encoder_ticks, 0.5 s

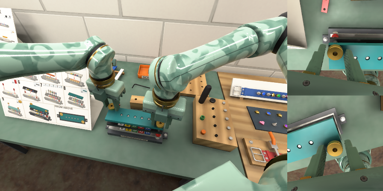R joints 104 47 -106 137 115 -95 -24, 322 -167 130, -1 1 -100, -62 -78 0, 36. L joints 105 4 -107 85 -105 89 8, 455 -33 131, 0 0 -100, -71 -71 0, 36. Torso joints 351. Base. Head -22 49. Camera 134 -30 525, 61 -25 -75, -38 -93 0
3229,2583,846,3605,3357,973,1778,36,3246,2092,829,3016,849,3057,2133,36,351,0,0,2048,1796,2600

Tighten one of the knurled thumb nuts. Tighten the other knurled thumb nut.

3188,2591,889,3605,3364,939,1449,0,3230,2095,848,3016,823,3079,2473,0,352,0,0,2048,1794,2600
